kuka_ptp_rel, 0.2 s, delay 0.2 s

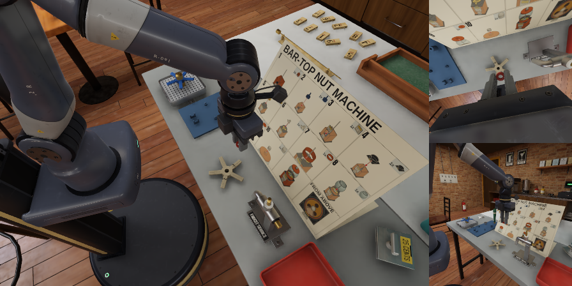R joints 11 29 91 0 60 -27, 477 -81 162, 0 0 -100, 28 -96 0, 18. Torso joints 475. Base. Camera 400 -405 646, 3 57 -82, 97 -20 -11

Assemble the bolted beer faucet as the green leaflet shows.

PTP_REL {A1 5.34, A2 2.04, A3 -6.12, A4 0.18, A5 4.12, A6 -5.42}
GRIP(0.5)
